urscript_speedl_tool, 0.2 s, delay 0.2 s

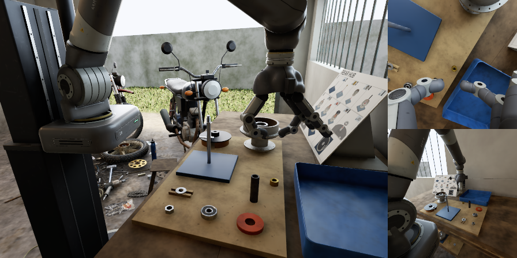R 195 213 538, 0 100 0, 99 0 10, 30, tips 0 -28 158, 30 124 158, 0 25 160, -30 124 158. Camera 361, -1 33 94, 100 3 0

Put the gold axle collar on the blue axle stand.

speedl(in_tool([-0.020, 0.007, 0.064, 0.01, 0.02, -1.39]), a=5)
rq_move(204)
set_thumb([0.000, 0.000, 0.000])
set_index([0.000, 0.000, 0.000])
set_middle([0.000, 0.000, 0.000])
set_ring([0.000, 0.000, 0.000])
